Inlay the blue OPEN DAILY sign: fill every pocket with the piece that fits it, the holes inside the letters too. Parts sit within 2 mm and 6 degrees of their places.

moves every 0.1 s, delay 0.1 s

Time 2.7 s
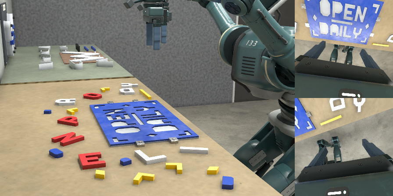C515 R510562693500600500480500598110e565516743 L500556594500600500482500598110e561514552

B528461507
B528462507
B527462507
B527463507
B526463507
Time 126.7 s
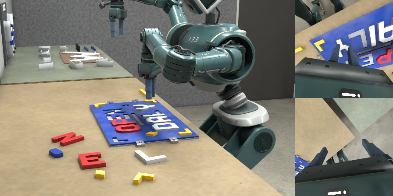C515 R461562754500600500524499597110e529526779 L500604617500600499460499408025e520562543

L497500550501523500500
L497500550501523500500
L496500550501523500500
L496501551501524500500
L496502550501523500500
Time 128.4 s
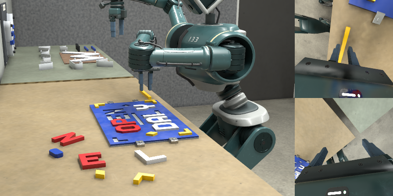C515 R461562754500600500524500597110e529526779 L495611671500600500404500472025e492563596

L501508499
L501509499
L500508499
L500506500
L500503500
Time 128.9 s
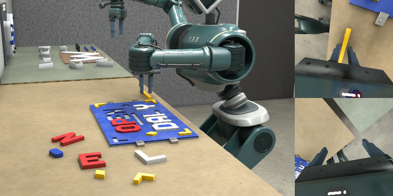C515 R461562754500600500524500597110e529526779 L496614670500600500404500472025e492565595

hold
L500500500500501500482
hold
hold
hold
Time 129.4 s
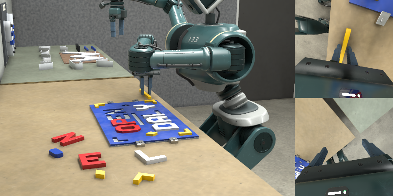C515 R461562754500600500524500597110e529526779 L496615670500600500404500473015e492565595

hold
hold
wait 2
L500495500
L500488499
L499481492
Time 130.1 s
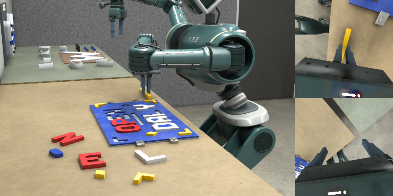C515 R461562754500600500524500597110e529526779 L496613670500600500404500473012e492565595

L499477483
L498479472
L497485463500500500500
L496491455e513485454
L496495449e518486450
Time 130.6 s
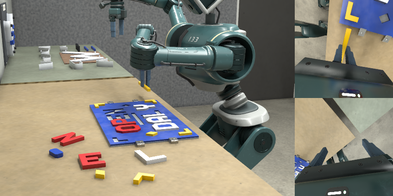C515 R461562754500600500524500597110e529526779 L495603656500600501404500473012e494560584

L496498447e522497448
L496500447e525504451
L496500447
L496499447
L496500447
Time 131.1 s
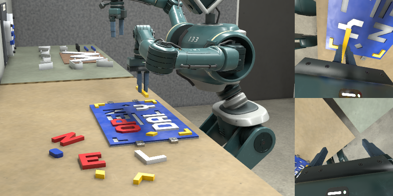C515 R461562754500600500524500597110e529526779 L493602626500600501404500473012e507559556

L496501447499501500500
L495501447
L495502448
L496505451
L496508455
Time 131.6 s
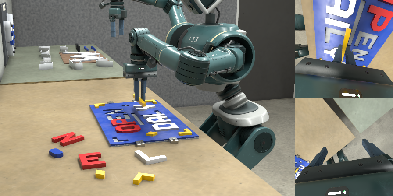C515 R461562754500600500524500597110e529526779 L491603597500600500404500474012e529562536

L497511464
L498513474
L498511484
L499509491
L499505496500500500500
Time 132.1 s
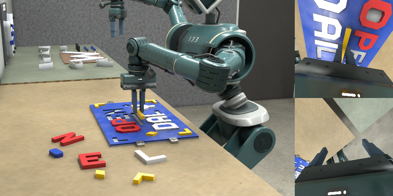C515 R461562754500600500524500597110e529526779 L489609582500600500404500474012e542566530

hold
hold
hold
L501501500499500499500
L501503500498500499500
L500504500
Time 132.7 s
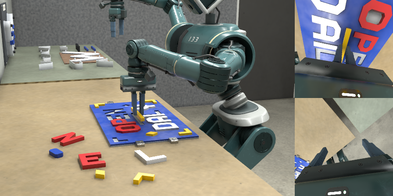C515 R461562754500600500524500597110e529526779 L490611581501600499404501474012e543567530

L500504500498500500500
L500503500
L500503500
L500503501
L500502501
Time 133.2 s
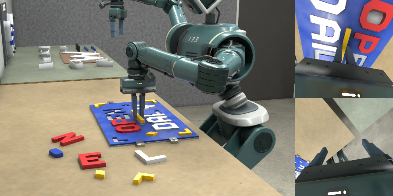C515 R461562754500600500524500597110e529526779 L490613581501600497404500474012e542567530

L499502501
L499502500502500500500
L500503500503500500500
L500503500503500501500
hold
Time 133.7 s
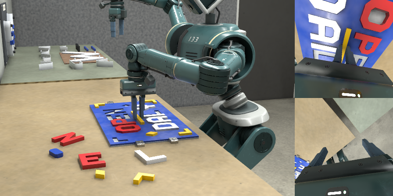C515 R461562754500600500524500597110e529526779 L489614581501600499404501474012e543568530

hold
hold
hold
L500501500500500500510
L500501500500500500505
L500500500
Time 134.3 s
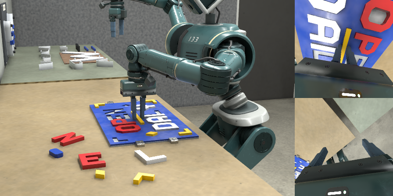C515 R461562754500600500524500597110e529526779 L489614581500600500403500474020e543568529

hold
L500497500
L500491500
L500483500
L500475500e497488500
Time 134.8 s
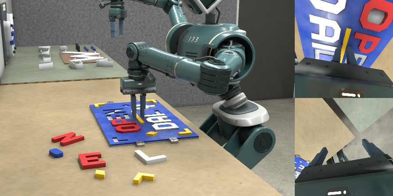C515 R461562754500600500524500597110e529526779 L490611581500600500403500474017e543568529

L500472500e498486501
L500473501
L501480501
L500491500
hold
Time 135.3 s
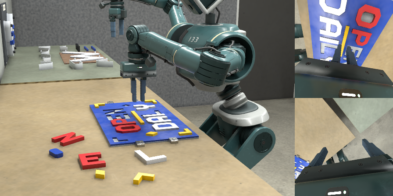C515 R461562754500600500524500597110e529526779 L490599581500600500403500474017e542562530

hold
L500500500
B501501500
B503507500
B505514500
B508521500
